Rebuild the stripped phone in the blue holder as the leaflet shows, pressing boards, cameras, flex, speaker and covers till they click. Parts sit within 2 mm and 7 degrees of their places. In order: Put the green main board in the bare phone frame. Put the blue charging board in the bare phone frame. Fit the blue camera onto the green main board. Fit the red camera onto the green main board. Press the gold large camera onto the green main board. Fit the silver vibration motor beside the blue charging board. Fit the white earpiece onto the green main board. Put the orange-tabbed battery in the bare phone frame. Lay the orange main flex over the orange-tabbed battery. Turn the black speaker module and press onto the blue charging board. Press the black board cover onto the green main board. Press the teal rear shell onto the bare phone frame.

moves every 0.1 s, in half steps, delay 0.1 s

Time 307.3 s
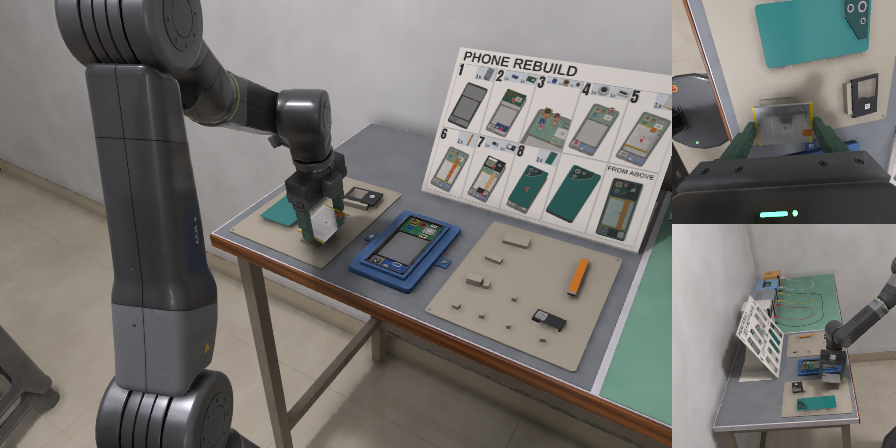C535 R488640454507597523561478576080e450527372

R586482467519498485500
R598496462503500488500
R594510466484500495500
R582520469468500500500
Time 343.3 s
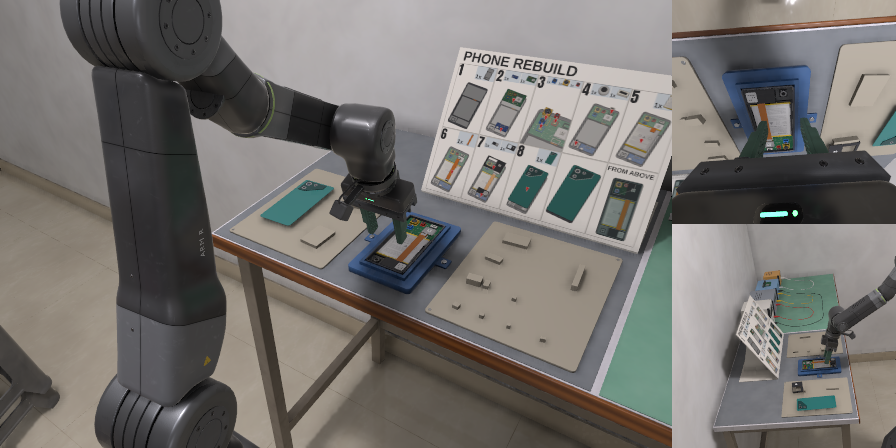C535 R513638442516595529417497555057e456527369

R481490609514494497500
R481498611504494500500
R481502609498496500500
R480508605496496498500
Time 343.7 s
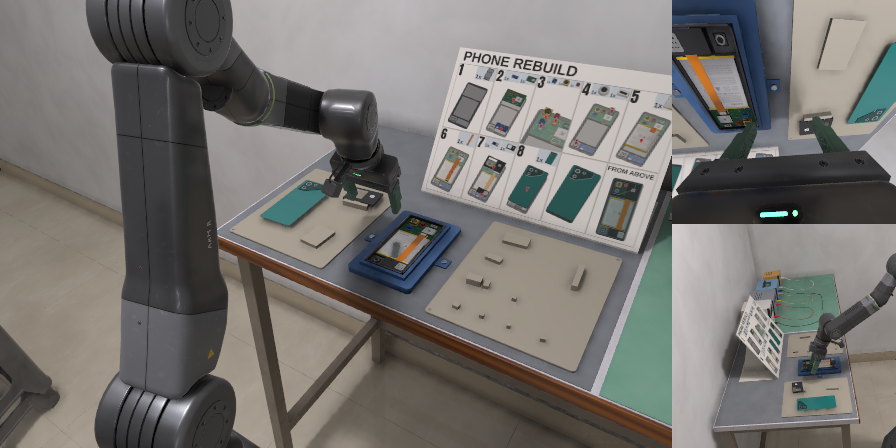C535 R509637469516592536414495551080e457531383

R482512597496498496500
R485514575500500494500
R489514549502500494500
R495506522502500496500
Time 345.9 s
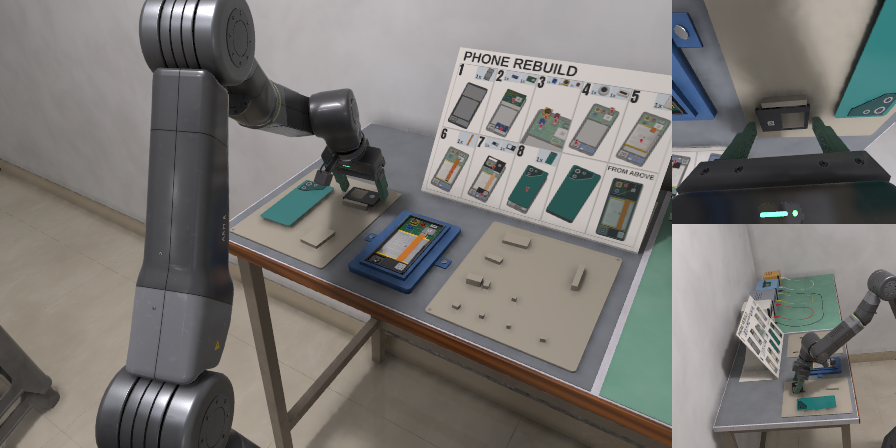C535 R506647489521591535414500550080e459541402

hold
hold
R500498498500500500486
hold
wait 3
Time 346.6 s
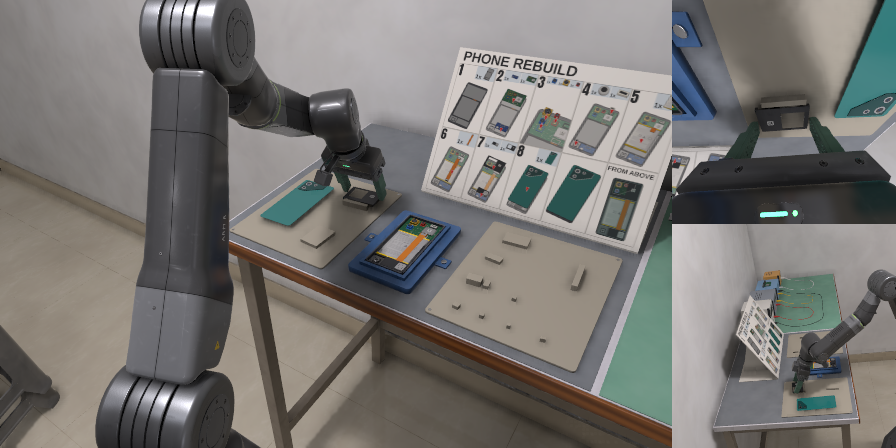C535 R506647489521591535414500550070e459541402

hold
R500498496500500500495
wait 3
R500492500
R502484498
R509474485504498504500
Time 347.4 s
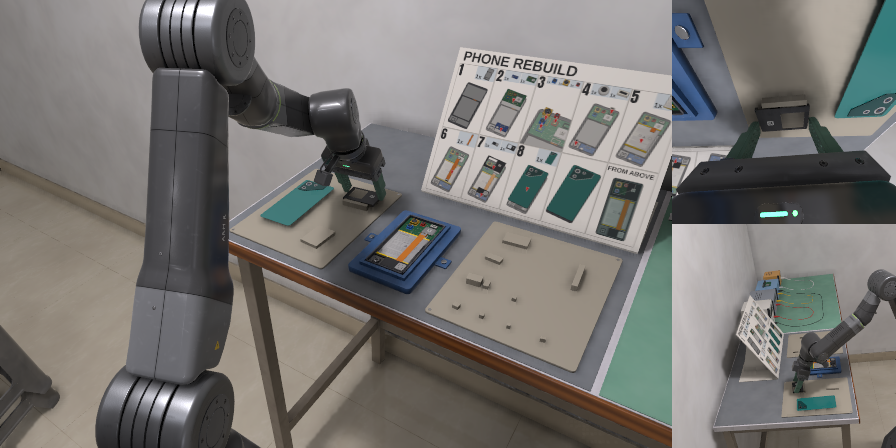C535 R506646489521591535414501550070e459540401

R522466469508498506500
R541468445508500508500
R556474428506504506500
R563486418502508502500
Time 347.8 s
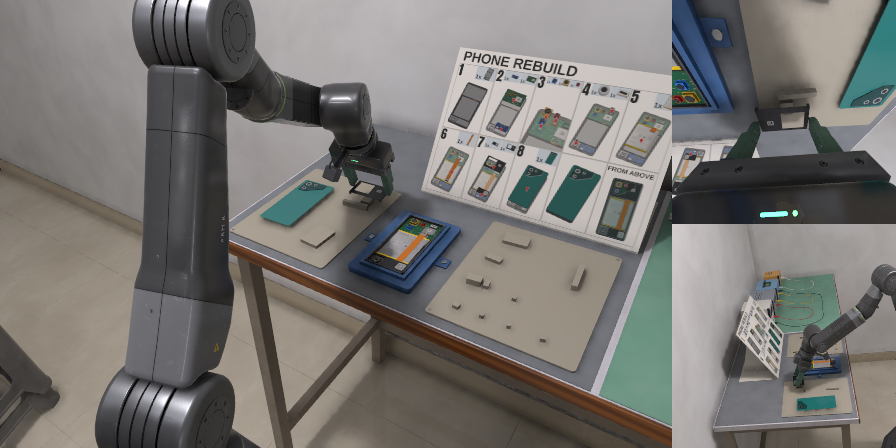C535 R513640481517590540413494550070e461535392

R565496414496510496500
R563506416494510494500
R557514422492510494500
R545518441494508496500
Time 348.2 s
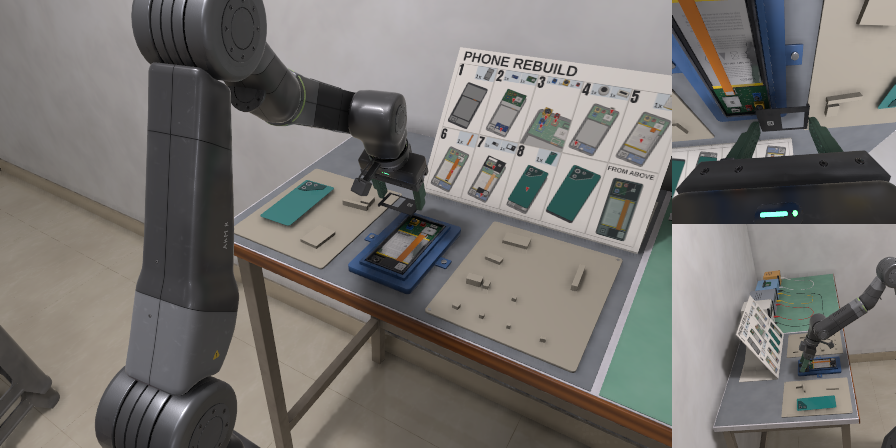C535 R526640464521591537417497556070e465533385

R530518460496504498500
R515510479496502498500
hold
R498500498
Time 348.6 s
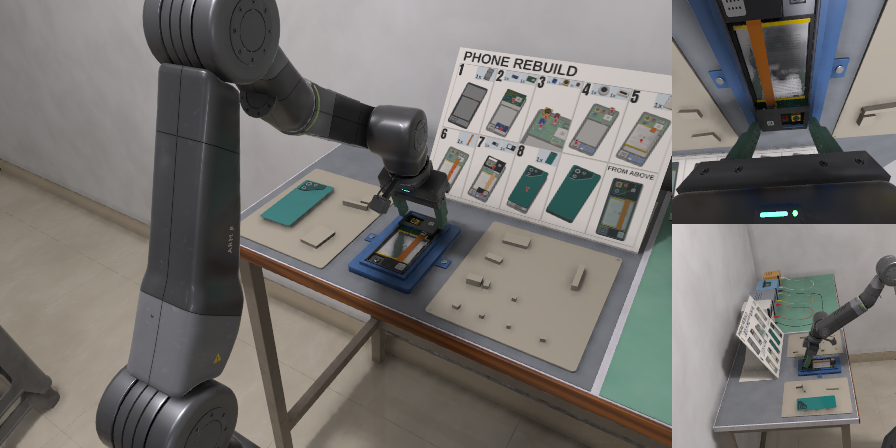C535 R532643457524592533419500558070e467534385

hold
hold
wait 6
R500500498
R500504498502498498500
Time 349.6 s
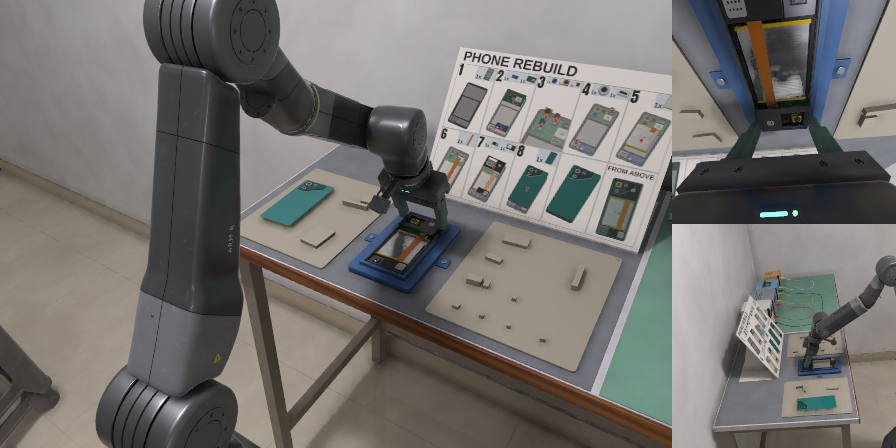C535 R532644457524592532419500558070e467534385

R498506498
R498504498
R500502498
R502502500
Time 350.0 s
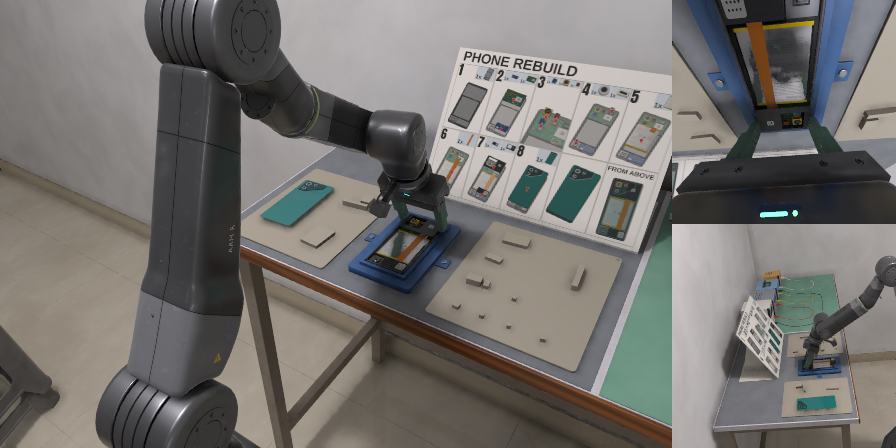C535 R532645457524591533418501557070e467534385

hold
R500500498500500500500
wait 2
R500498498500500500510
R500498498500500500504
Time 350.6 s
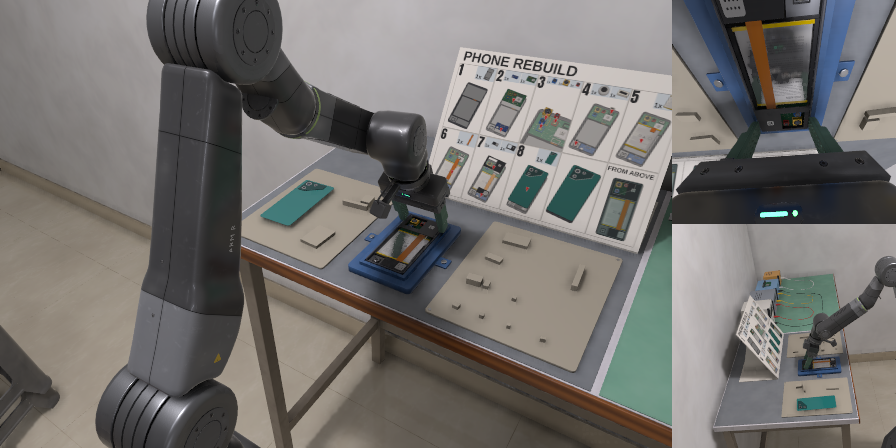C535 R532645457524591533418500558070e467534385

hold
hold
hold
hold
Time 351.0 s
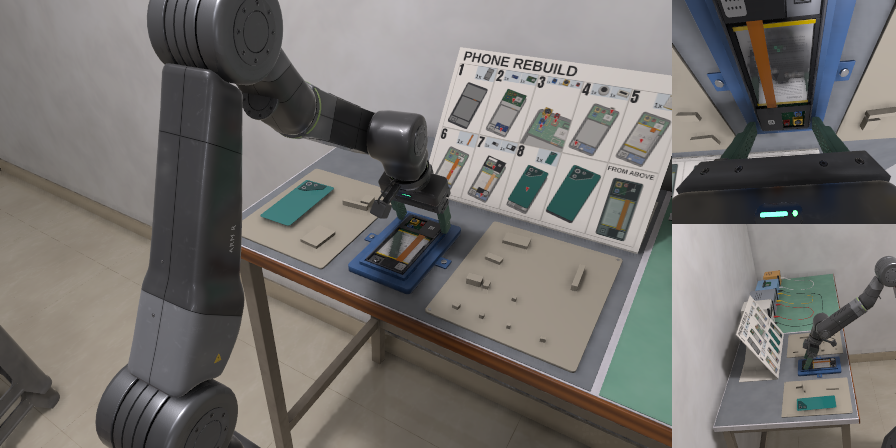C535 R532645457524591533418500558073e468534385

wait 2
R498492498
R498488498500500500473
hold
R500496500
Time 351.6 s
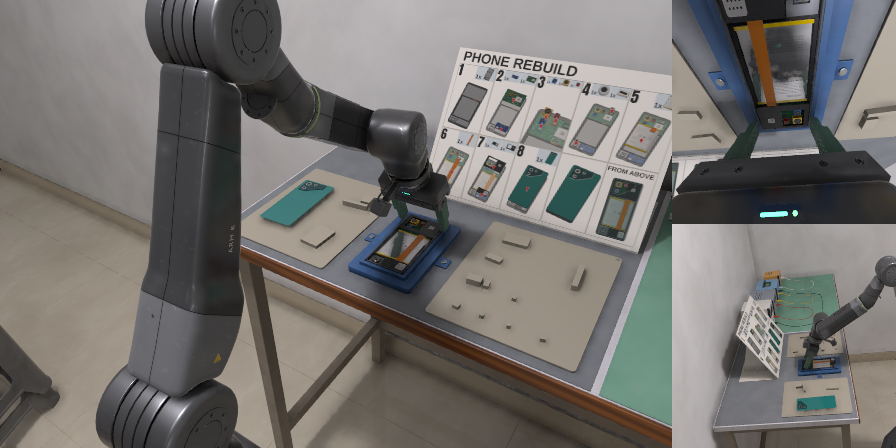C535 R532644457524591533418500558074e467534385

hold
hold
hold
hold
R498502498
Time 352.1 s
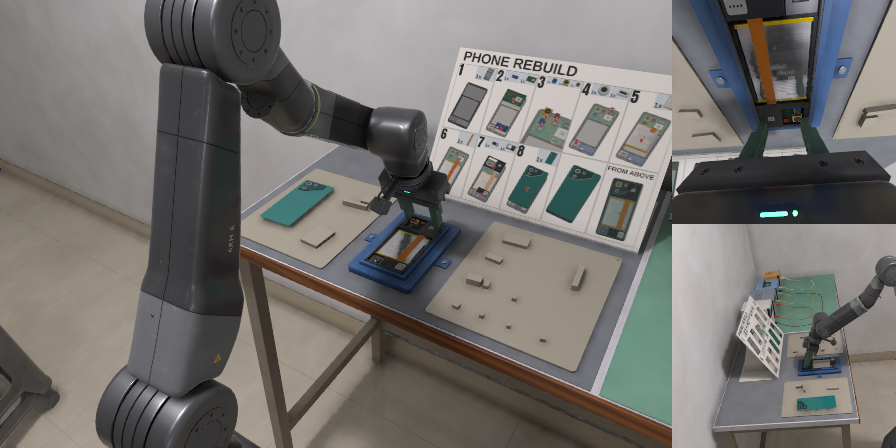C535 R532644457524591533418500558047e467534385

R498506498
R500508500
R500506500
R500510500
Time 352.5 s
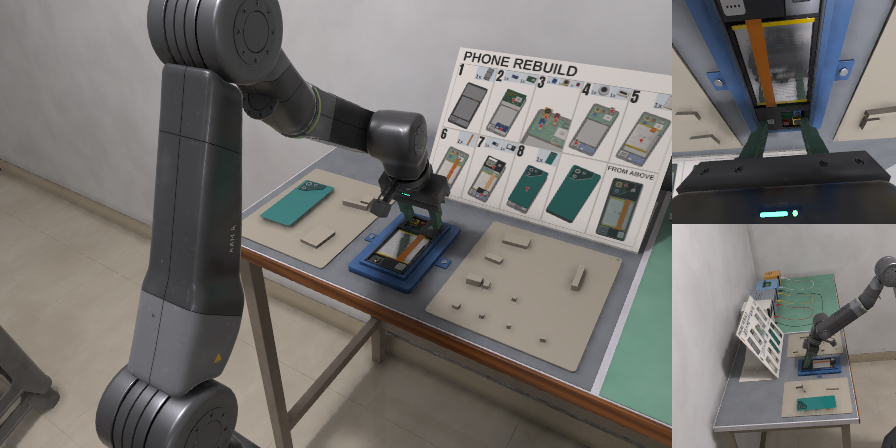C535 R532645457524591533418500558047e468534385

R500516500
R502524502
R502528502
R502528504
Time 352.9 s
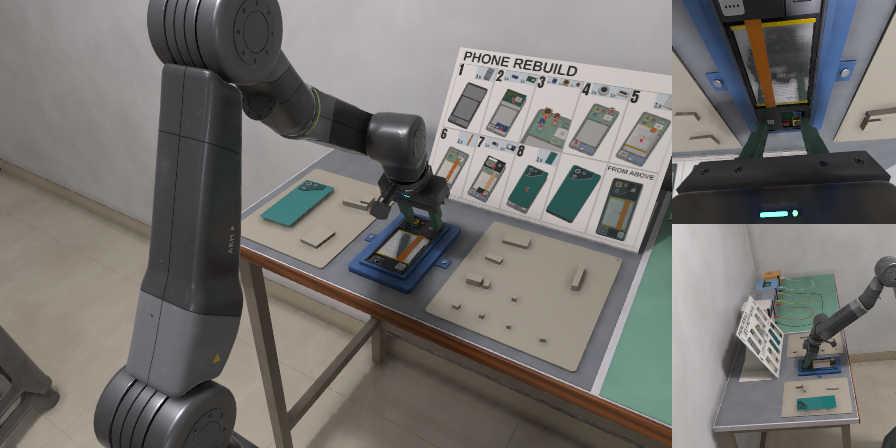C535 R532646457525591534418501558047e468534386

hold
hold
R502506500
R496486500
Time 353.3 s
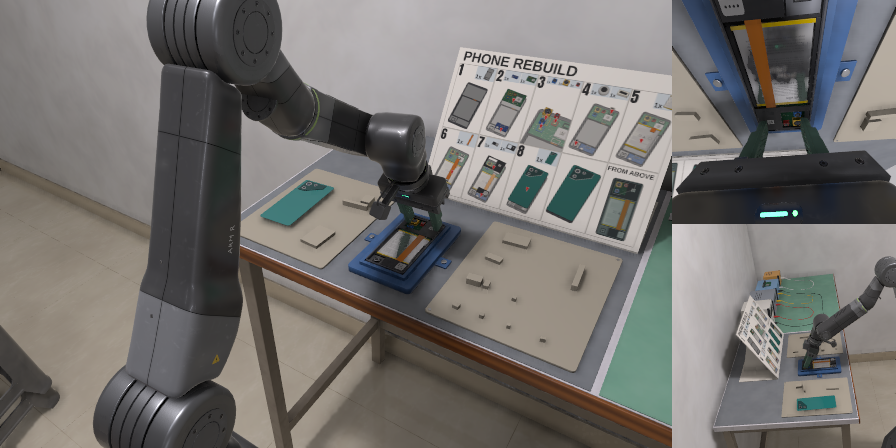C535 R532646457525591533418501558047e468535386

R473470510502502504500
R443460523506502506540
R418466535508498508500
R406476544507496510500
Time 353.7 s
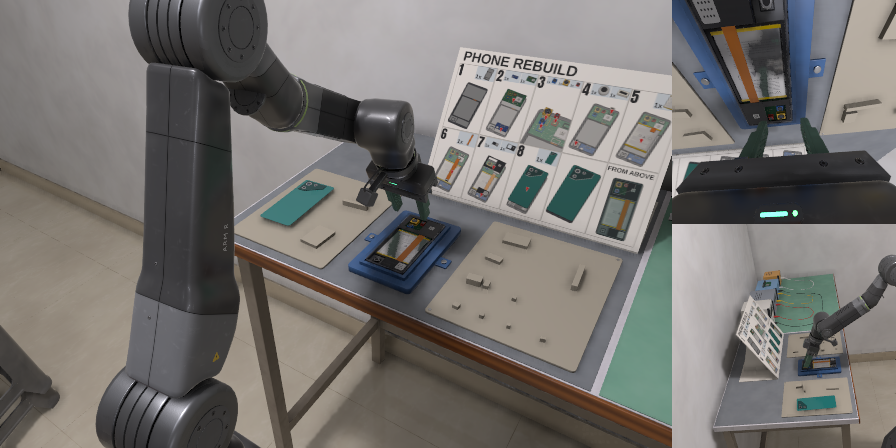C535 R525640461522591535419497558047e464533383

R403482546507496510500
R403488546507494510500
R402492544504494508500
R402498544500496506500
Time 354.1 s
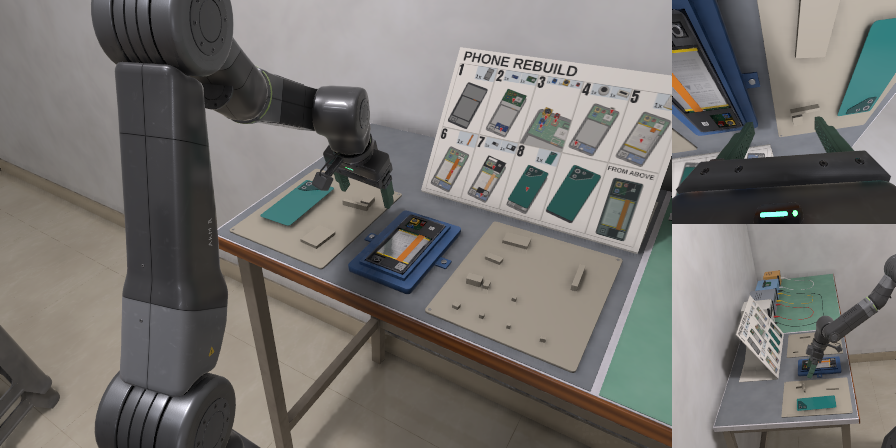C535 R504637471515590540417489555087e457531382

R404502544498496502500
R406508544498498496500
R412514541495500490500
R422516535493500488500
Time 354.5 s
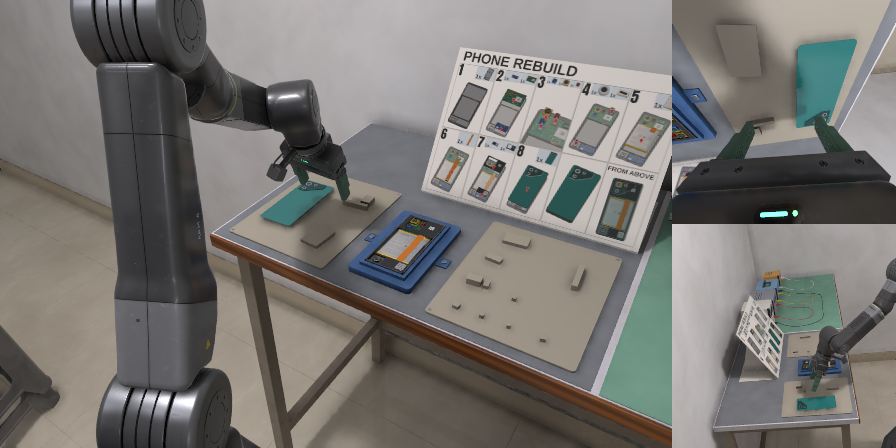C535 R481638481516591538416492554087e448532388

R443518525495502488500
R465514516497502490500
R482508507500502494500
hold
